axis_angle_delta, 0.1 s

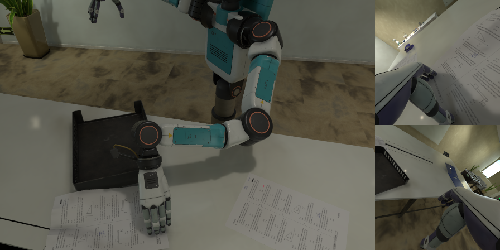R 423 -269 299, 0 0 -100, 100 0 0, 93, tips 15 -10 122, 21 103 119, 4 105 123, -13 105 119, -28 101 98. L 614 419 19, -1 -1 -100, -36 -93 1, 93, tips 15 10 122, 22 -104 119, 4 -105 123, -13 -105 119, -29 -102 98. Camera 770 831 703, -42 -63 -65, -84 54 1

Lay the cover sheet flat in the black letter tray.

right position: 0.0 0.0 0.0
left position: 0.0 0.0 -0.3; thumb: 0.0 0.0 0.0; index: 0.0 0.0 0.0; middle: 0.0 0.0 0.0; ring: 0.0 0.0 0.0; little: 0.0 0.0 0.0
